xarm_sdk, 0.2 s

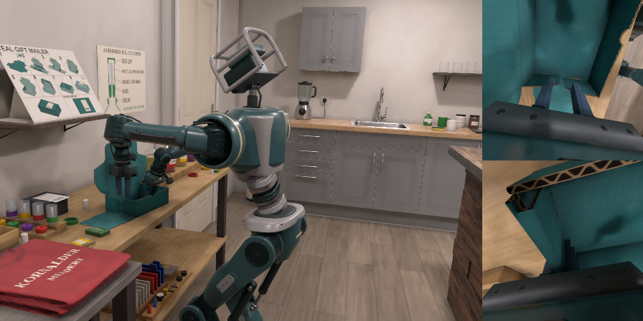R 562 -83 19, 37 0 -93, -5 100 -2, 10. L 526 120 89, 0 0 -100, -100 2 0, 32. Base. Camera -607 1353 574, 43 -88 -20, -89 -45 4
right.set_servo_cartesian([562.2, -83.0, 19.4, -178.9, 21.8, -176.5])
right.set_gripper_position(74)
left.set_servo_cartesian([525.6, 120.1, 88.7, -180.0, 0.0, -91.1])
left.set_gripper_position(250)
base.move(0.0, 0.0, 0.0)

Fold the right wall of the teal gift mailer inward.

right.set_servo_cartesian([561.8, -84.7, 7.7, -178.3, 21.0, -176.0])
right.set_gripper_position(0)
left.set_servo_cartesian([526.0, 160.5, 101.1, -179.9, 0.1, -89.8])
left.set_gripper_position(130)
base.move(0.0, 0.1, 0.0)
